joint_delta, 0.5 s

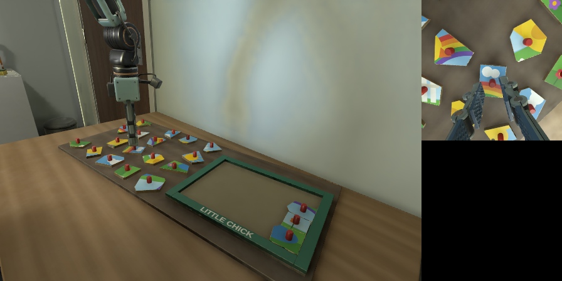R joints -33 48 -11 105 17 29 39, 468 202 780, 0 0 -100, -48 -88 -1, 28. Torso joints 357. Base. Camera 168 -403 1061, 67 62 -41, 69 -72 4

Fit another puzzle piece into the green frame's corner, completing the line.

R507513507500504486494501 B500500500
